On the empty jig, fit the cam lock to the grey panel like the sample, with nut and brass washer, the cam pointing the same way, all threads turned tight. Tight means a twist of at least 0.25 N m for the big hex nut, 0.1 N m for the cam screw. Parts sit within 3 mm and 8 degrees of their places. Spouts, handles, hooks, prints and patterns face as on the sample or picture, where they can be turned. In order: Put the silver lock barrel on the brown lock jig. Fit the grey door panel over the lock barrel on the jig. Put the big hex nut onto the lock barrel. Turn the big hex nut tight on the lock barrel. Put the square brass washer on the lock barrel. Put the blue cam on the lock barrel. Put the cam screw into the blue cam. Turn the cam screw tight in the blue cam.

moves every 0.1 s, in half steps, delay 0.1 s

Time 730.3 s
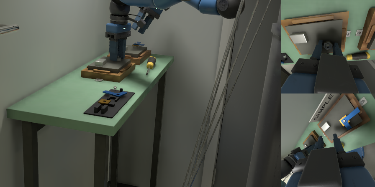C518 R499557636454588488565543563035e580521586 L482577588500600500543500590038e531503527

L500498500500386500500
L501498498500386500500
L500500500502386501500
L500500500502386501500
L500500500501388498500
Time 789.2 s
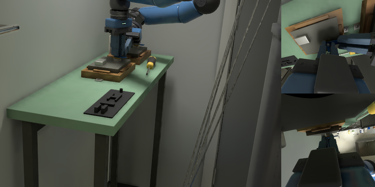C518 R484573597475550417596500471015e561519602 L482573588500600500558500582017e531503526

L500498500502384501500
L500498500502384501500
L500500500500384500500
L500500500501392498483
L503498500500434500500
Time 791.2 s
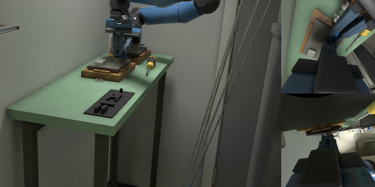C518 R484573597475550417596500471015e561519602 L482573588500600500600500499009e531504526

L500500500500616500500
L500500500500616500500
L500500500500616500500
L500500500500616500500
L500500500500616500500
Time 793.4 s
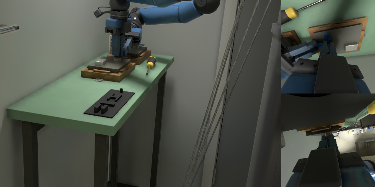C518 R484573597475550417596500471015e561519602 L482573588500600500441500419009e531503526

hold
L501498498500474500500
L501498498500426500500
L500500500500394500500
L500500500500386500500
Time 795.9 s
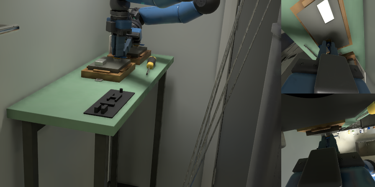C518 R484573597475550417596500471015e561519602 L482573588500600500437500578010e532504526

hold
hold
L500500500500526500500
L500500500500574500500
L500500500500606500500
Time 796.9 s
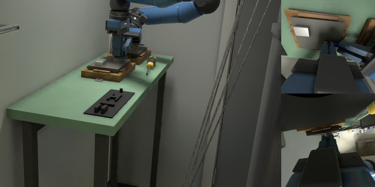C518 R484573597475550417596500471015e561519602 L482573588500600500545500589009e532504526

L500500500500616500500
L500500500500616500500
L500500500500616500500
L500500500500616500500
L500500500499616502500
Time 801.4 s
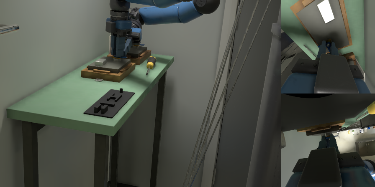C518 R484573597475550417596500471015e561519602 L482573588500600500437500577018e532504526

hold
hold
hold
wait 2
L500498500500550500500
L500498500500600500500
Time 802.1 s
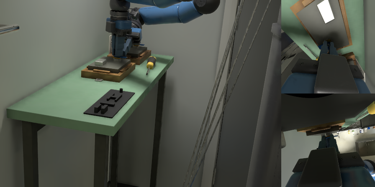C518 R484573597475550417596500471015e561519602 L482573588500600500441500581009e532504526

L500498500500614500500
L502498501500614500500
L502498501500616500500
L500498500500616500500
L500498500500616500500
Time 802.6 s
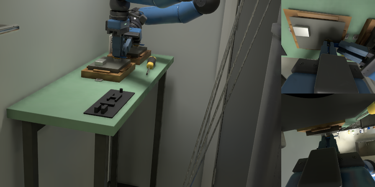C518 R484573597475550417596500471015e561519602 L482573588500600500545500589009e532504526

L500498500500616500500
L500498500500616500500
L500498500500616500500
L500498500500618500500
L500498500499616502500
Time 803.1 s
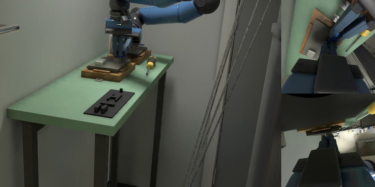C518 R484573597475550417596500471015e561519602 L482573588500600500600500499009e531503526

L500498500499616502500
L500498500500616500500
L500498500500616500500
L500498500500616500500
L500498500500616500500
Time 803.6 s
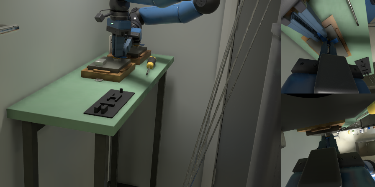C518 R484573597475550417596500471015e561519602 L482573588500600500543500410009e531503526

L500498500500616500500
L500498500500616500500
L500498500500608500510
L500498500500566500508
L500498500500522500500
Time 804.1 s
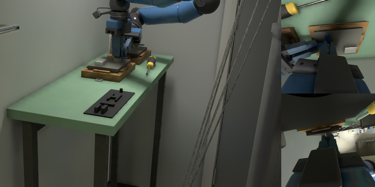C518 R484573597475550417596500471015e561519602 L482573588500600500444500417009e531503526

hold
hold
L501500498500500500500
L501500498500492500500
L503500500500450500500
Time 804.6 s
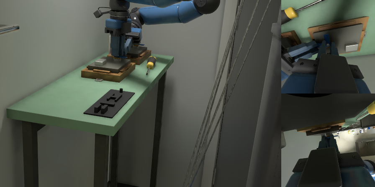C518 R484573597475550417596500471015e561519602 L482573588500600500441500419017e531503526

L502500501500406500500
L500500500500388500500
L500500500500384500500
L500500500500384500500
L501498498500384500500
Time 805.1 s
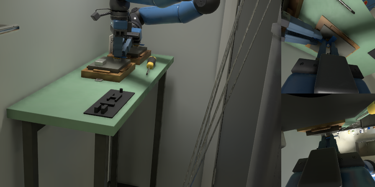C518 R484573597475550417596500471015e561519602 L482573588500600500529500404017e531503526

L500498500500384500500
L500500500500384500500
L500500500500384500500
L501500498500384500500
L500500500500384500500
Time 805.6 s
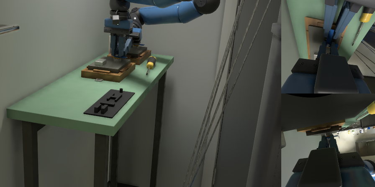C518 R484573597475550417596500471015e561519602 L482573588500600500599500484017e531503526

L500498500500384500500
L500498500500384500500
L500500500500384500500
L500500500500384500500
L500500500500384500500
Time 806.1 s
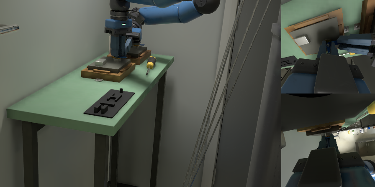C518 R484573597475550417596500471015e561519602 L482573588500600500558500582017e531503526

L501500498500384500500
L500498500500384500500
L500498500500384500500
L500500500502392501483
L501500498502434501500
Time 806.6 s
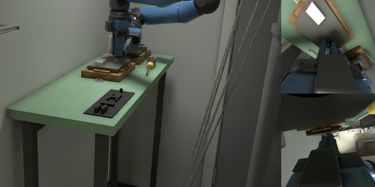C518 R484573597475550417596500471015e561519602 L482573588500600500453500588017e531503527

L501500498500478500500
hold
hold
hold
L502498501500508500500
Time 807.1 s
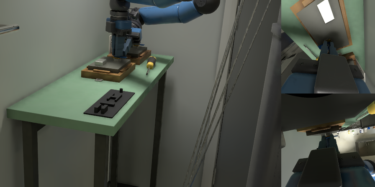C518 R484573597475550417596500471015e561519602 L482573588500600500437500578009e531504526

L502498501500550500500
L502498501500594500500
L500498500500612500500
L500498500500614500500
L500498500500616500500
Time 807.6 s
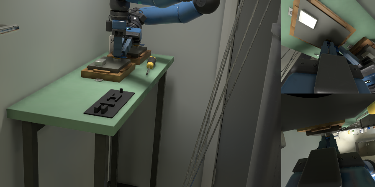C518 R484573597475550417596500471015e561519602 L482573588500600500502500600009e532504526

L500498500500618500500
L500500500500618500500
R500500500500500500513 L500500500500618500500
L500500500500618500500
L500500500500618500500
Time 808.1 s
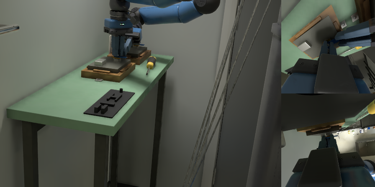C518 R484573597475550417596500471015e561519602 L482573588500600500590500543009e531503526

L500500500500618500500
L500500500499618502500
L500500500499616502500
L500500500500618500500
L500500500500620500500
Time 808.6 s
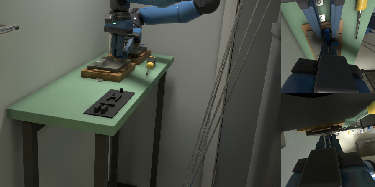C518 R484573597475550417596500471028e561519602 L482573588500600500579500438009e531503526

L500500500500618500500
L500500500500616500500
L500500500500618500500
L500500500500618500500
L500500500500610500500
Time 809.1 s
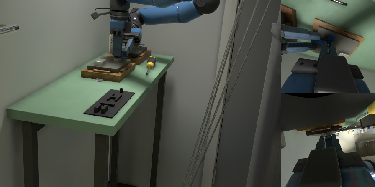C518 R484573597475550417596500471028e561519602 L482573588500600500479500402009e531503526

L500500500500568500500
L500500500500524500500
hold
hold
L502500501500502500516
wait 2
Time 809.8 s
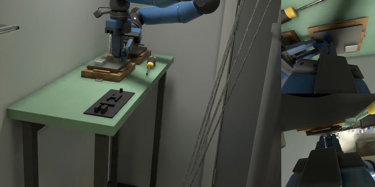C518 R484573597475550417596500471028e561519602 L482573588500600500441500419008e531503526

hold
hold
hold
R504494508500500500504 L500490497500500500505
R508484523 L500474497
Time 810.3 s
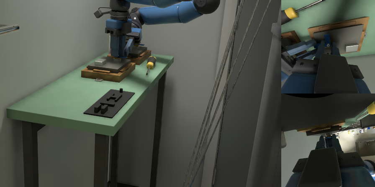C518 R484573597475550417596500471028e561519602 L482573588500600500441500419024e531503526

R512476535500500500509 L500460500500500500518
R513474544 L502448501
R511476540 L502444501500500500518
R509482529 L500450500
R506488519500500500503 L500462500500500500506
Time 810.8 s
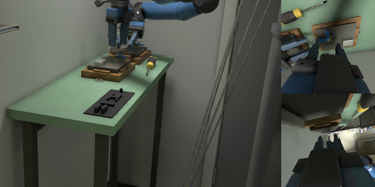C518 R487568606475550417596500471037e560519604 L482562588500600500441500419061e532504526

R504492512 L500472500
R501496506 L501482498498500499503
L500488500
L500492500
hold
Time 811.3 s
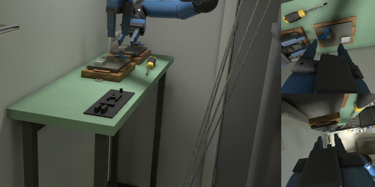C518 R488566609475550417596500471040e560519605 L482555588500600500441500419070e532504526

hold
hold
hold
hold
L500500500
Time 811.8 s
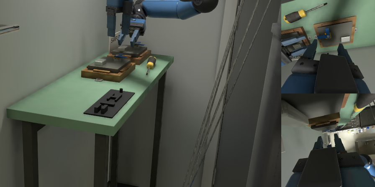C518 R488566609475550417596500471040e560519605 L482554588500600500441500419070e532504526

hold
hold
hold
hold
hold
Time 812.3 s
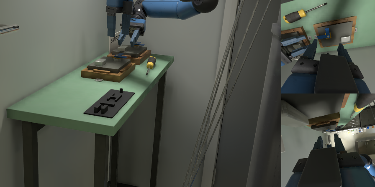C518 R488566609475550417596500471040e560519605 L482555588500600500441500419070e532504526

done
